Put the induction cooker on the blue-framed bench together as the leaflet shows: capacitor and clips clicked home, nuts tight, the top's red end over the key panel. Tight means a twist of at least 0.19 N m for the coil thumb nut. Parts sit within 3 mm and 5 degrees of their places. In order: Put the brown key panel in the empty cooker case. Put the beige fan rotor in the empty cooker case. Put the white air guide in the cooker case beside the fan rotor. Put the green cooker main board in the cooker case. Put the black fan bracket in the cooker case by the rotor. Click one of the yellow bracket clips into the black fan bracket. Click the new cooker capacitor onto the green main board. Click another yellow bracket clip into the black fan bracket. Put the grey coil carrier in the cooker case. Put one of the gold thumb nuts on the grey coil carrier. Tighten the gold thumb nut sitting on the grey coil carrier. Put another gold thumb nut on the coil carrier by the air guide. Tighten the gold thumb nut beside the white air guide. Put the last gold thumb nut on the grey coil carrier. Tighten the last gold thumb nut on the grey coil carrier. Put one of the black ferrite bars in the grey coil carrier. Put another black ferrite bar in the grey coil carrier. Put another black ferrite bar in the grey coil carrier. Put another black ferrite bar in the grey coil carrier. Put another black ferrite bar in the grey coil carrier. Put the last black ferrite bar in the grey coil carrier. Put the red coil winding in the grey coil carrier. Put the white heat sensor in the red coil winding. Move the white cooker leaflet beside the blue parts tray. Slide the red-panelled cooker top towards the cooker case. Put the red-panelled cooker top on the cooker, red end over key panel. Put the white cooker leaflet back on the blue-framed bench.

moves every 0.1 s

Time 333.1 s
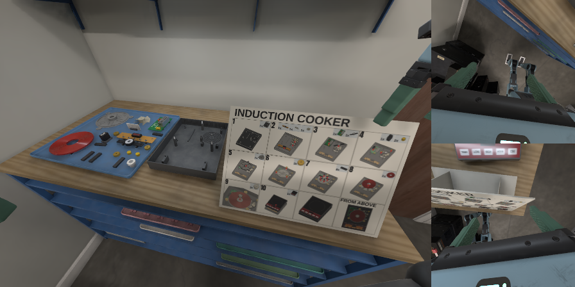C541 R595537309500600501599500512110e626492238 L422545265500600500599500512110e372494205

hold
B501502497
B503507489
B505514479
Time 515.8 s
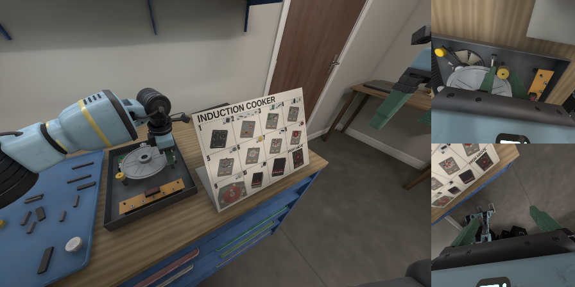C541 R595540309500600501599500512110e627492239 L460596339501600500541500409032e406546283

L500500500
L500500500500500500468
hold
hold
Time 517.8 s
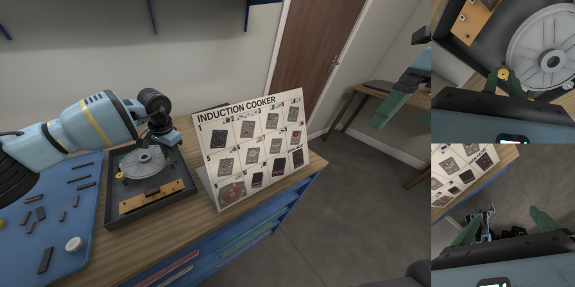C541 R595540309500600501599500512110e627492239 L460596339501600500422500562022e407546283

L500500500500554500500
L500500500500555500500
L500500500500555500500
L500500500500554500500
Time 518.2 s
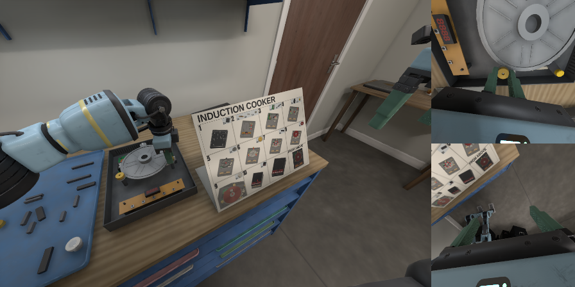C541 R595540309500600501599500512110e627492239 L460596339501600500491500600022e407546283

L500500500500554501500
L500500500500555501500
L500500500500555500500
L500500500499554500500
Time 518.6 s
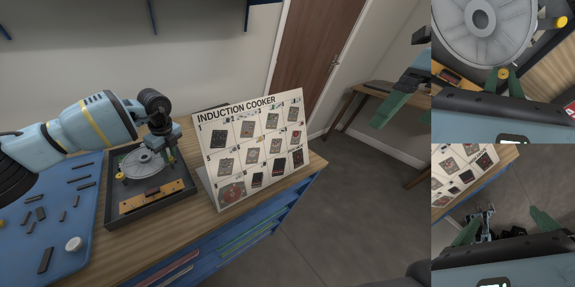C541 R595540309500600501599500512110e627492239 L460596339501600501567499575022e407546283

L500500500499554500500
L500500500500554500500
L500500500500554500500
L500500500500555500500
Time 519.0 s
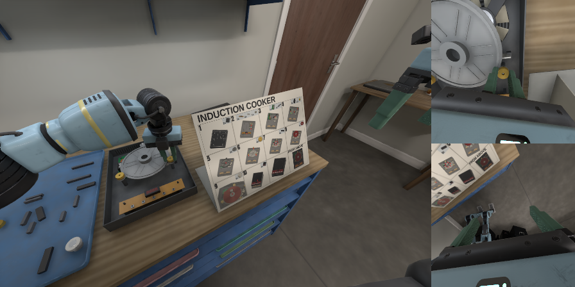C541 R595540309500600501599500512110e627492239 L460597339501600501600499503022e406546282

L500500500500555500500
L500500500500550501500
L500500500500531501500
L500499500500512500500
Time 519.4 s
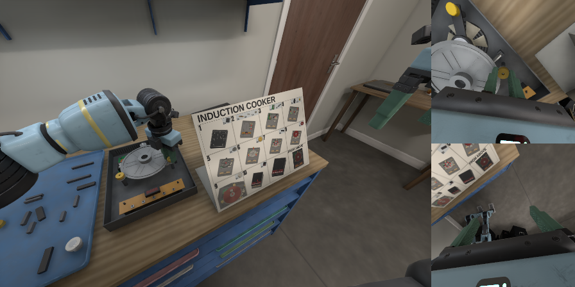C541 R595540309500600501599500512110e627492239 L460597339501600501585500448022e406546282

hold
hold
L500500500500480500510e500496500
L500500500500460500500
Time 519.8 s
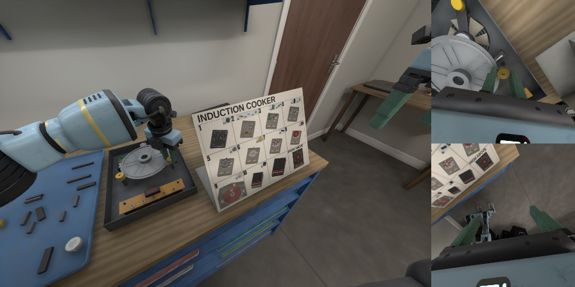C541 R595540309500600501599500512110e627492239 L460596339501600501594500465032e406545282

L500500500500452500500
L500501500500451499500
L500500500500451499500
L500500500500451500500
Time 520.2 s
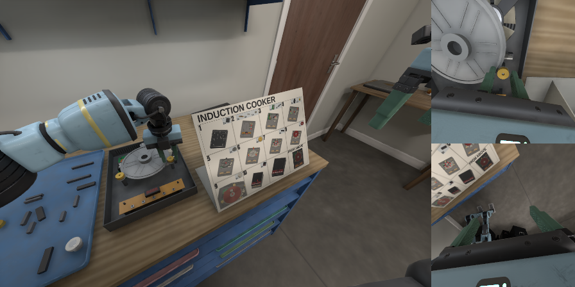C541 R595540309500600501599500512110e627492239 L460596339501600501593499537032e406545282

L500500500500452500500
L500500500500452499500
L500500500500451499500
L500500500500451500500
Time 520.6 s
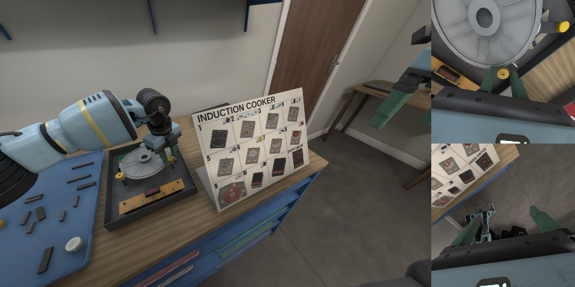C541 R595540309500600501599500512110e627492239 L460597339501600501545499589032e406546282

L500500500500451500500e500497500
L500500500500455500500
L500500500500472500500
L500500500500490500500
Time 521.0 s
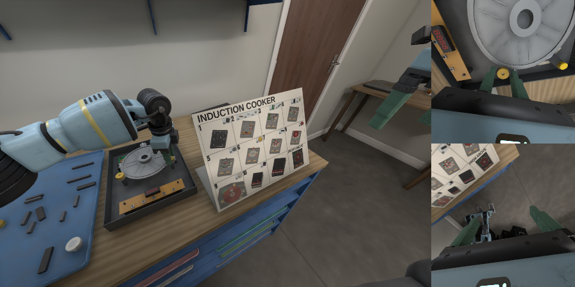C541 R595540309500600501599500512110e627492239 L460597339501600500494500600032e407545283

L500500500
L500500500500500500468
hold
hold
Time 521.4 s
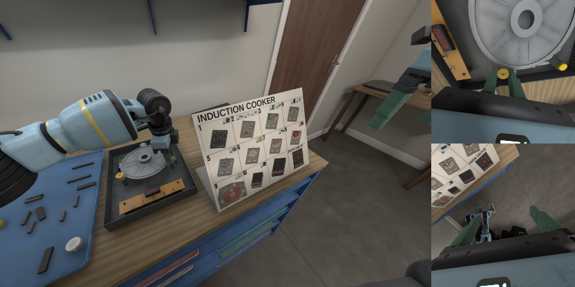C541 R595540309500600501599500512110e627492239 L460597339501600500494500600024e406545283

hold
L500500500500504500500
L500500500500520500500
L500500500500539500500
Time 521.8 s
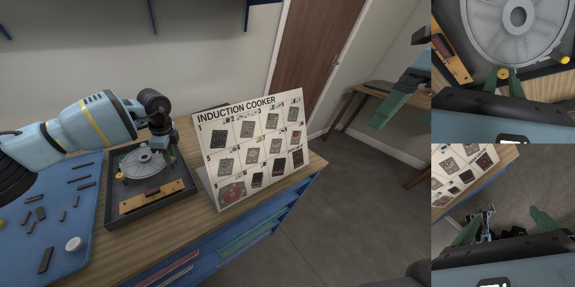C541 R595540309500600501599500512110e627492239 L460597339501600501514499599023e406545283

L500500500500548500500
L500500500500549500500
L500500500500549500500
L500500500500547500500
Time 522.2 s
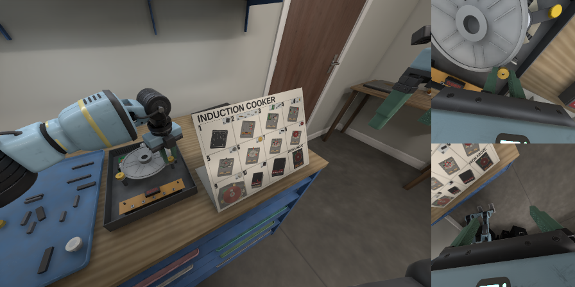C541 R595540309500600501599500512110e627492239 L460597339501600501577499564023e406546282

L500500500500536500500
L500500500500523501500
L500500500500518501500
L500500500500496500500
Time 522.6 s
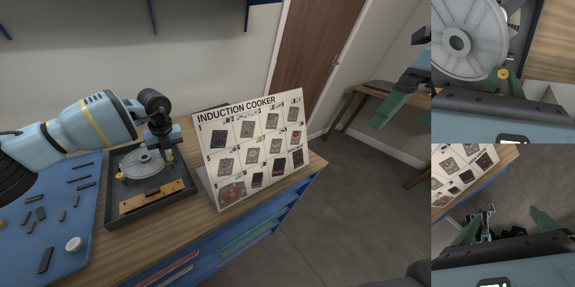C541 R595540309500600501599500512110e627492239 L460597339501600501593499538023e407546283

hold
hold
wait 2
L500500500500500499510
hold
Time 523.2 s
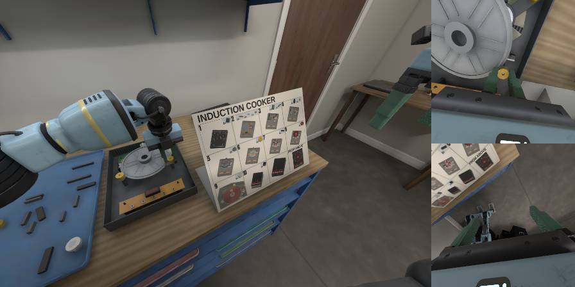C541 R595540309500600501599500512110e627492239 L460597339501600501589498546028e406546282

L500500500500500500500
hold
L499496499
L495483498
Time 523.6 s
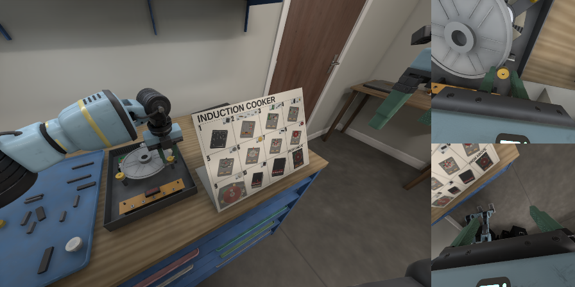C541 R595540309500600501599500512110e627492239 L460596338501600501589499546032e406545282

L487475494500499500500
L471482486500496500500
L457494480500494500500
L450500477499493500500
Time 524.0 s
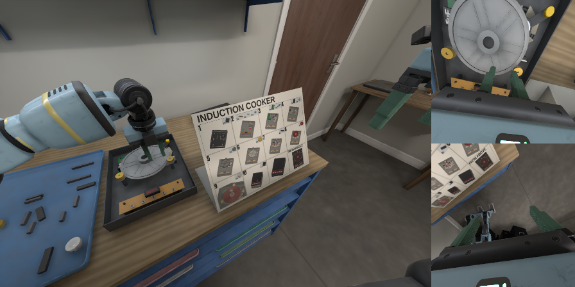C541 R595540309500600501599500512110e626492239 L448589333501600501586498551032e395543277

L450501476499493500500
L451501476500494500500
L451501476500494500500
L450501476499494500500
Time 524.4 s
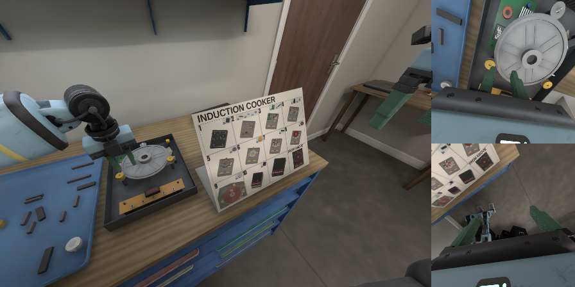C541 R595540309500600501599500512110e627492239 L427589323501600501581498559032e378544263

L450501476499494500500e471498464
L451502476499494500500
L451501477500493500500
L450501476500493500500
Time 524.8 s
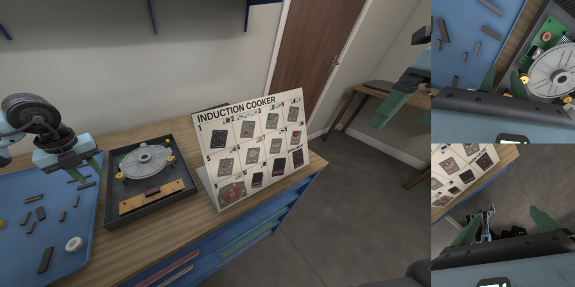C541 R595540309500600501599500512110e627492239 L405590313502600501575498566032e366544246

L450501476499494500500
L451502476499494500500
L451501476499494500500
L450501476500494500500
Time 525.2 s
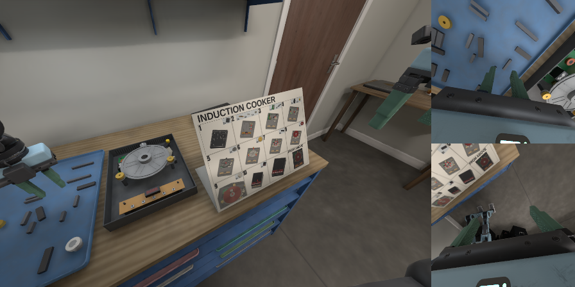C541 R595540309500600501599500512110e627492239 L384590303502600500568498573032e359545230

L450501476500494501500
L450501476499493501500
L451502477499493500500
L452503477500493500500
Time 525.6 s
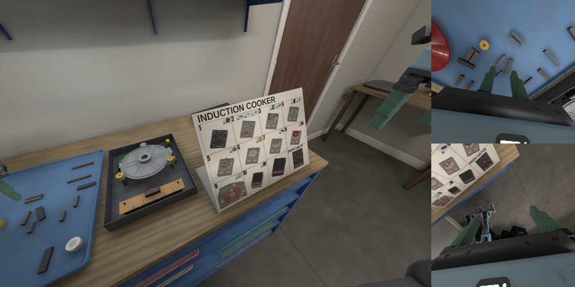C541 R595540309500600501599500512110e627492239 L362591293502600500561499579032e356545217

L458507479500494500500
L473515487
L488520494
L497514499
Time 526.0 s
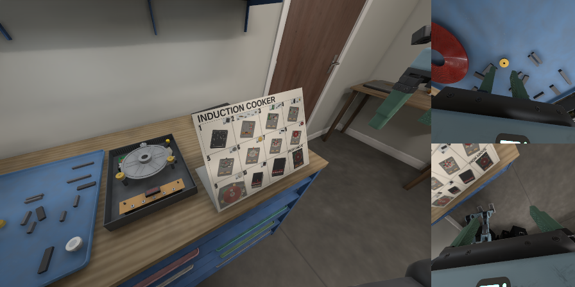C541 R595540309500600501599500512110e627492239 L350597287502600500557499582032e356545210

L500504500
hold
hold
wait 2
L500501500
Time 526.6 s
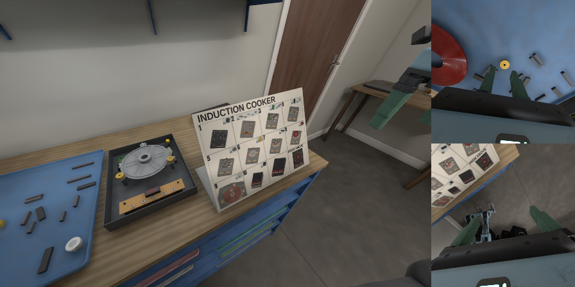C541 R595540309500600501599500512110e627492239 L349598287502600500557499582032e356545210

L500501501
hold
hold
hold
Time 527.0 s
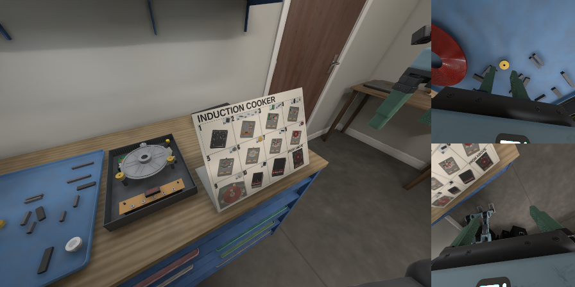C541 R595540309500600501599500512110e627492239 L349598287502600500557499582032e356545210

L500513502500500501500
L500526503
L500526503
L499518501
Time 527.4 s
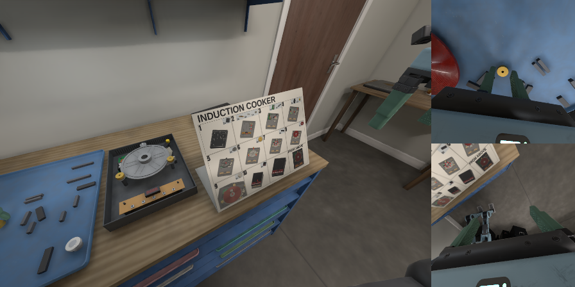C541 R595540309500600501599500512110e627492239 L350607289501600500556499583032e356547212

L500509500
hold
L500500500
L500500500500500500468
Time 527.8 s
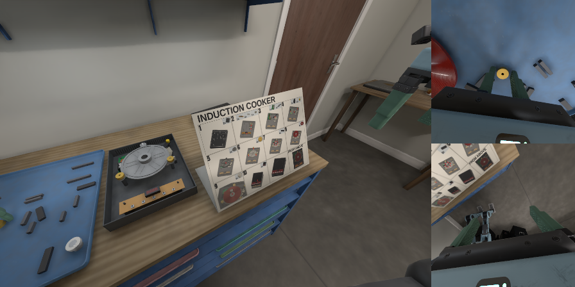C541 R595540309500600501599500512110e627492239 L349608288501600500556499583031e356547212

hold
L500500500
hold
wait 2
L500486500
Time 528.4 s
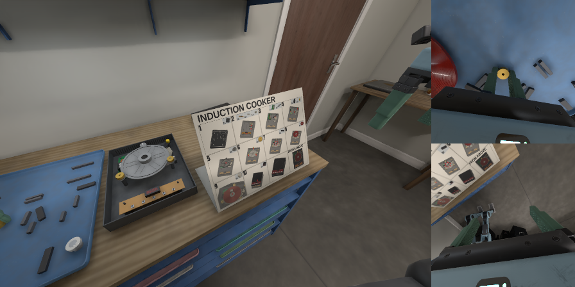C541 R595540309500600501599500512110e627492239 L349608288501600500556499583024e356547212

L501471501
L505461504500498500500
L511460510500496500500e500492510
L522473522500491500500e502493523
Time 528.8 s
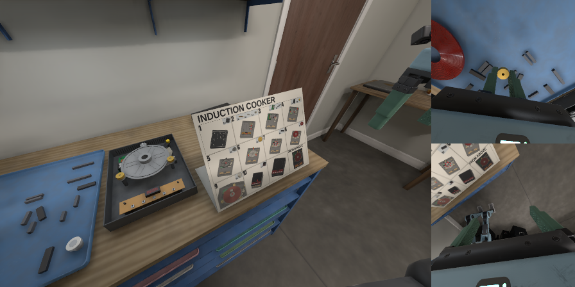C541 R595540310500600501599500512110e627493239 L353592292501600501553499585024e356545214

L533489534500486500500e504495534
L539500539499484500500e507499539
L540500540500484500500e510501542
L540501539501484500500e512501541
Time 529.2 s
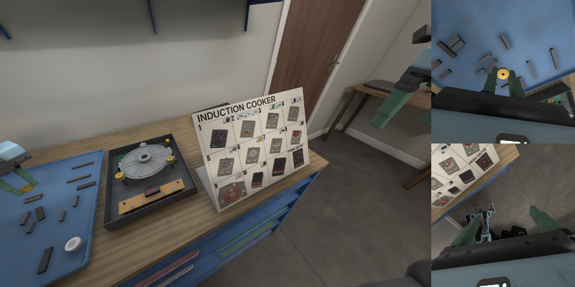C541 R595540309500600501599500512110e626493239 L370591308501600500531500595024e359544229

L539502539501484500500
L539502539500484500500
L540500539500484500500
L540501538501484500500
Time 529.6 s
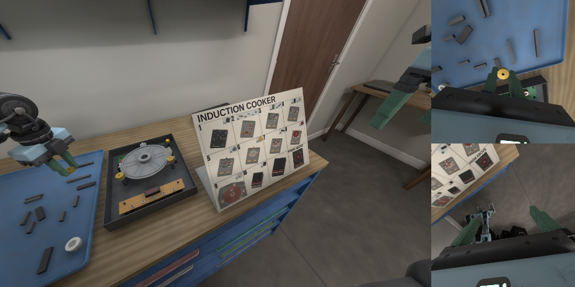C541 R595540309500600501599500512110e626492239 L387591324501600500507500600024e367544248

L540501538501484500500
L540501539500484500500
L540501539500484500500
L539501539501484500500
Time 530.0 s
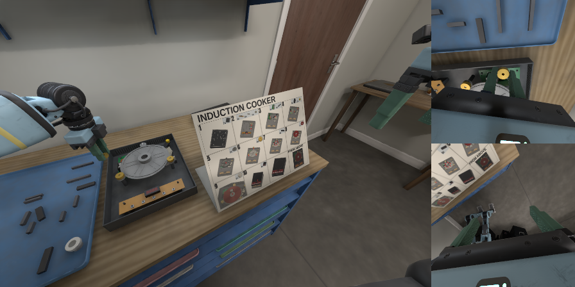C541 R595540309500600501599500512110e626492239 L404592341502600499483501599024e381544265

L539500539501484500500
L539500538501485500500
L537501535501485501500
L531501530500487501500
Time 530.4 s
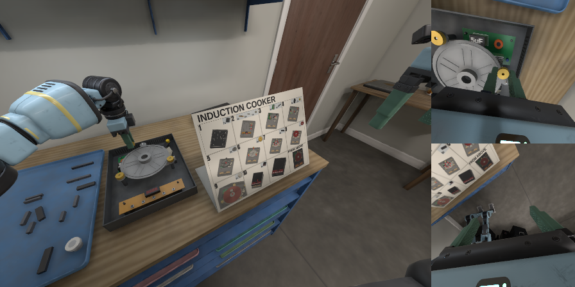C541 R595540309500600501599500512110e626492239 L421592356502600500461501592024e401544280

L523500523500491500500
L512499513501495500500
L503499504
hold
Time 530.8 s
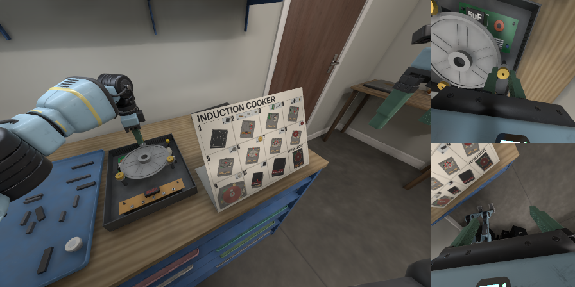C541 R595540309500600501599500512110e626492239 L426592361502600500455500589024e413543285

hold
L500501501
L501502502
L501504502
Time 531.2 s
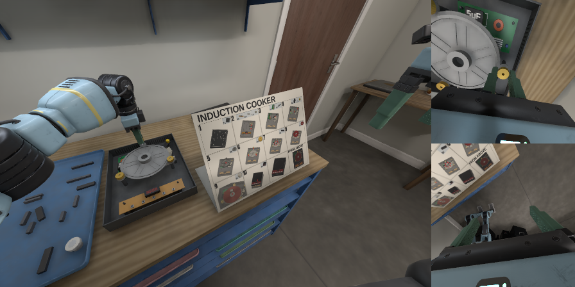C541 R595540309500600501599500512110e626492239 L426593362502600501455500589024e414543285

L501505502
L500505501
L500505500
L500506500
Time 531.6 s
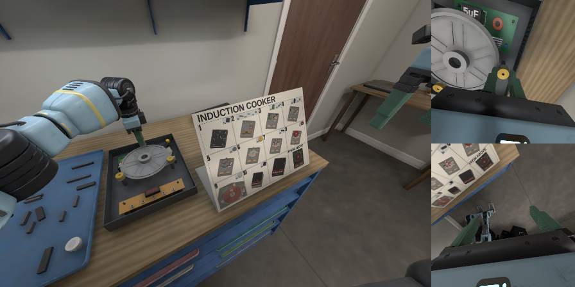C541 R595540309500600501599500512110e627492239 L426595362502600501455500589024e415544285

L500506500
L500506500
L500507500
L500509500
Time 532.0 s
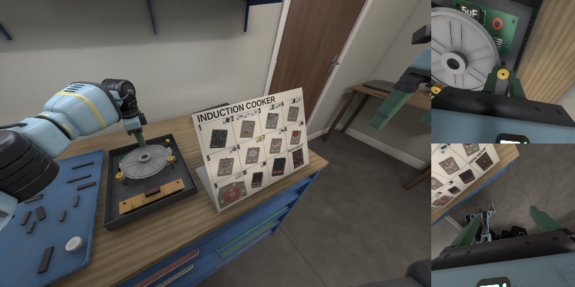C541 R595540309500600501599500512110e626492239 L426596363502600501455500589024e415545286

L500500500
hold
hold
hold
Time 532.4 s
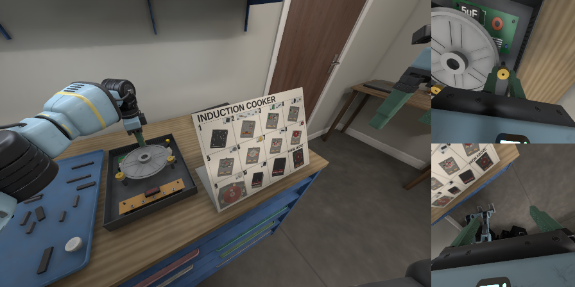C541 R595540309500600501599500512110e627492239 L426596362502600501455500589024e414545285

hold
hold
L500499500500522500500
L500499500500544500500
L500499500500552500500
